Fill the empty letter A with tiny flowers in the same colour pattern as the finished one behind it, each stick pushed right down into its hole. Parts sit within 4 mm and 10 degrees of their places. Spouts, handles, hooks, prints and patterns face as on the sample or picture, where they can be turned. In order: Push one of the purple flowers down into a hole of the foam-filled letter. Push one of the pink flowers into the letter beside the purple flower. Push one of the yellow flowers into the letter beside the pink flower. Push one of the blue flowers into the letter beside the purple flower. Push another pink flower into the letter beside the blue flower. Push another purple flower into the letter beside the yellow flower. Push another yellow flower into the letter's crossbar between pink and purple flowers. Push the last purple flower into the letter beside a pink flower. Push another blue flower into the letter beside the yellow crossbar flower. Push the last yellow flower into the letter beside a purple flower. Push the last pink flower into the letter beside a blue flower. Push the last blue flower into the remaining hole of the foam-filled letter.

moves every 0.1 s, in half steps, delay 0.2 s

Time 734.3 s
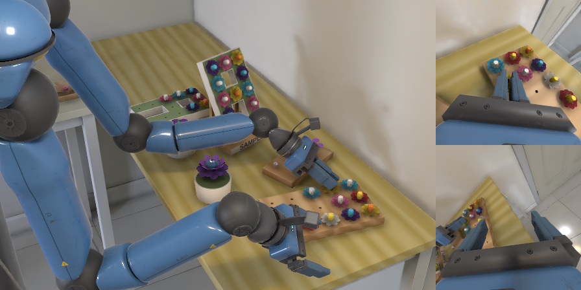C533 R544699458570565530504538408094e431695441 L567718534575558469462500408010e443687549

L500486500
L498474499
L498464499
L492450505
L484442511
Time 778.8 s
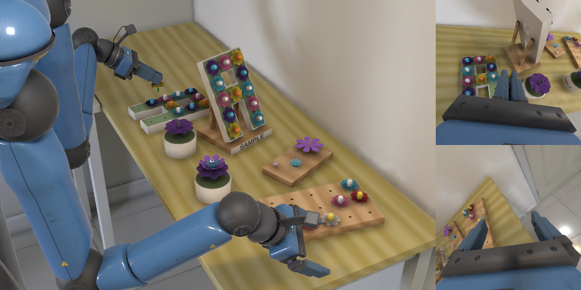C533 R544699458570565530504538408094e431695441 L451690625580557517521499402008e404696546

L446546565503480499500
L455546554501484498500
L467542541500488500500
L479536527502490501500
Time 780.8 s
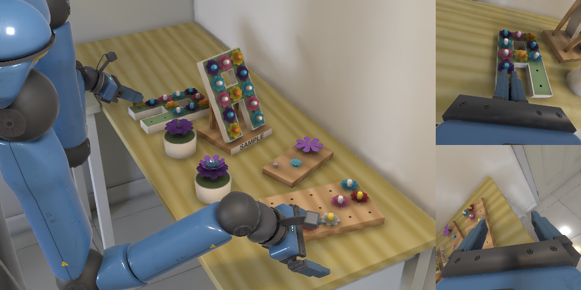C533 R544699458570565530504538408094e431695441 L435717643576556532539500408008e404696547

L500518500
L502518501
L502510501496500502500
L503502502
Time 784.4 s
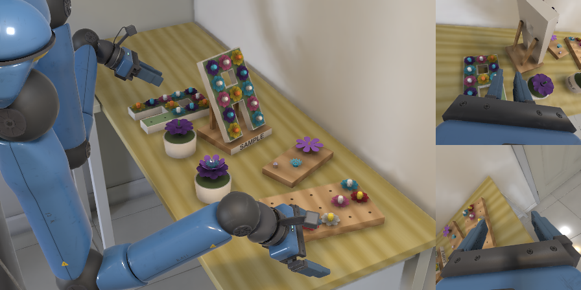C533 R544699458570565530504538408094e431695441 L458687618581558511514500401025e403696544

L575482417498520499500
L575488417498520499500
L577494418498520499500
L578500419501518498500
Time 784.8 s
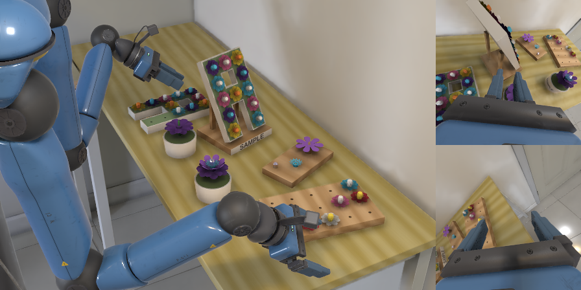C533 R544699458570565530504538408094e431695441 L475682600581558498498500400025e401696542

L579504422501518498500
L581508423498516499500
L583512427498514499500
L584516430500514500500
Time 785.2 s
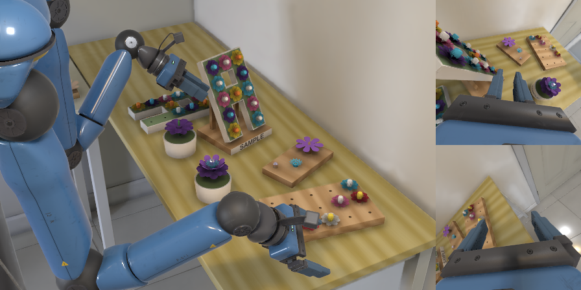C533 R544699458570565530504538408094e431695441 L492682582581558487484500401025e400696544

L584518430500514500500
L585522431500512500500
L586524433501510498500
L587524436501510498500
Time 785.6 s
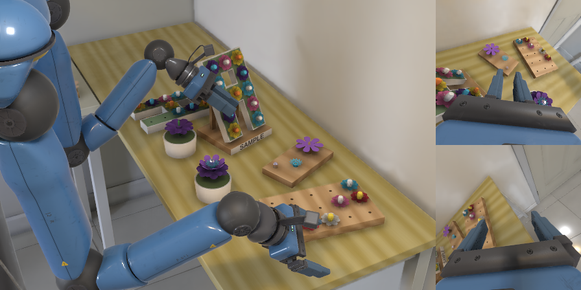C533 R544699458570565530504538408094e431695441 L511685566579558479474499403025e406696549

L587524436500512500500
L588526437500512500500
L588528437500510500500
L588528437500510500500
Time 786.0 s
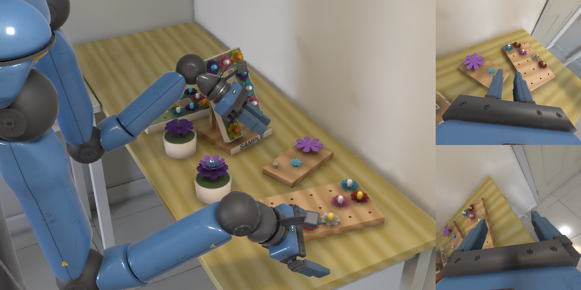C533 R544699458570565530504538408094e431695441 L530691551577558472466500406025e418695551

L587528439500510500500
L585528439500510500500
L581528442501510498500
L572528448501508498500
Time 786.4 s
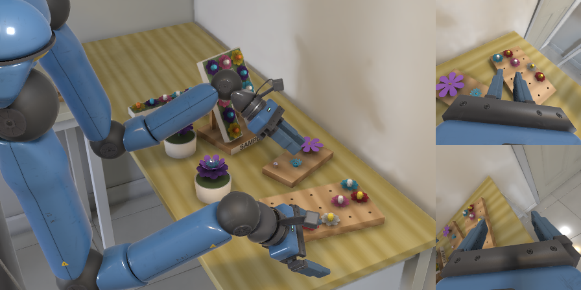C533 R544699458570565530504538408094e431695441 L549697537574558467459500409025e433691550

L560530457500506500500
L545530469500506500500
L532528480
L518522490500502500500
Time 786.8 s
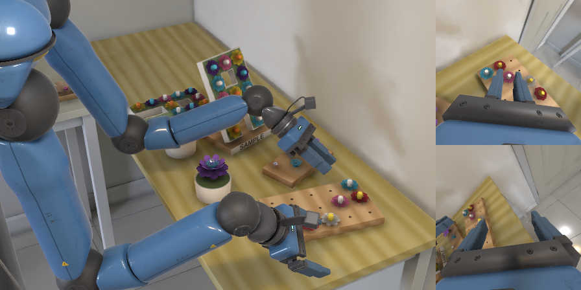C533 R544699458570565530504538408094e431695441 L564703526572558462454500411025e445686548

L508516495
hold
hold
hold
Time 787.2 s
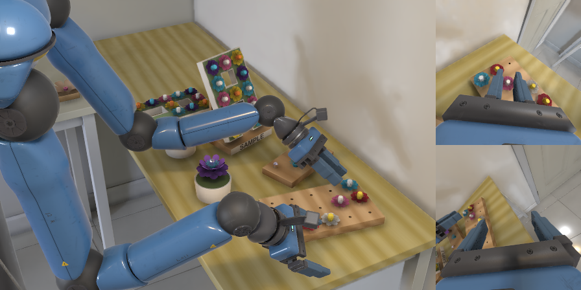C533 R544699458570565530504538408094e431695441 L567707524571558461452500412025e447685547

L501502498
L509512489
L517524480
L512536484
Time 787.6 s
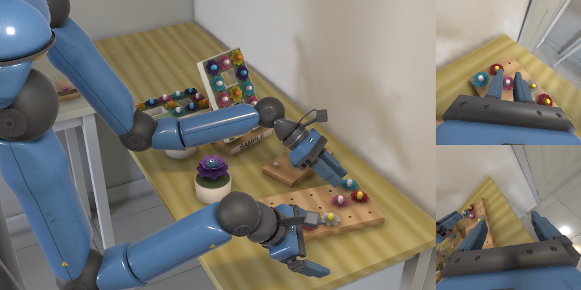C533 R544699458570565530504538408094e431695441 L568709523571558461452500412025e447685547

L503540495
L500534500
L499522502
L499510502
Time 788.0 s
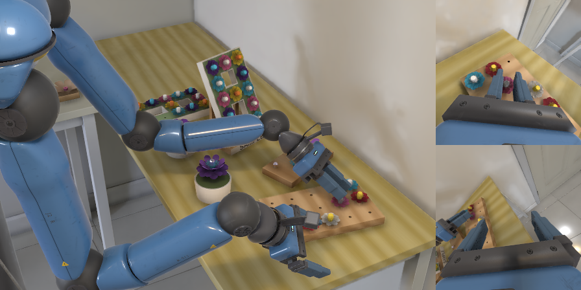C533 R544699458570565530504538408094e431695441 L570717521571558461452500412025e448684546

hold
hold
L498500499500500500484
hold
hold
